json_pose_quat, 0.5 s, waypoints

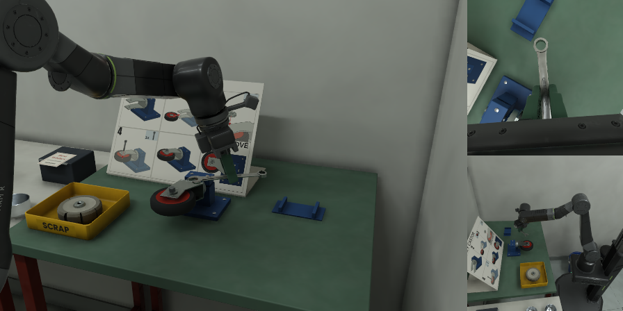R 637 -94 126, 20 -20 -96, -68 -73 1, 12. Base. Camera -78 -539 518, 79 48 -38, 52 -85 0
{"arm": {"position": [0.637, -0.094, 0.126], "rotation": [0.056, 0.921, -0.363, 0.129], "gripper": 0.012}, "base": [0.000, 0.000, 0.000]}

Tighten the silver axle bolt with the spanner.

{"arm": {"position": [0.497, 0.020, 0.129], "rotation": [0.028, 0.984, -0.064, 0.161], "gripper": 0.000}}
